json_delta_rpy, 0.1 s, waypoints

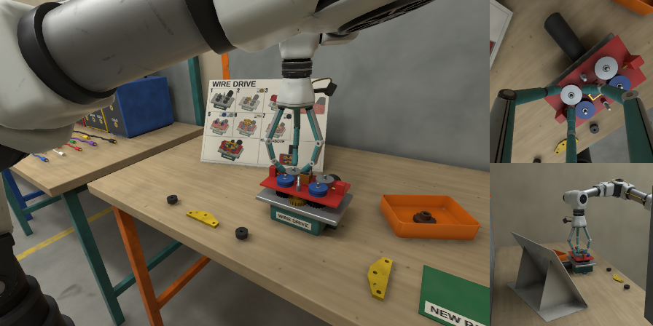R 507 -377 934, 0 0 -100, -95 -32 0, 39, tips 0 -26 199, 22 13 199, -23 13 199. Base. Camera -4 -593 1205, 74 52 -42, 55 -83 -5

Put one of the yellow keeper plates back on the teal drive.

{"arm": {"position": {"x": -1.2, "y": 2.3, "z": 25.3}, "rotation": {"roll": 0.0, "pitch": 0.1, "yaw": 0.0}, "grip": 0.26, "thumb": {"thumb_x": 0.0, "thumb_y": -5.0, "thumb_z": 0.0}, "index": {"index_x": 4.9, "index_y": 2.5, "index_z": 0.0}, "middle": {"middle_x": -3.9, "middle_y": 2.5, "middle_z": 0.0}}, "base": {"forward": 0.0, "left": 0.1, "turn_left": 0.0}}
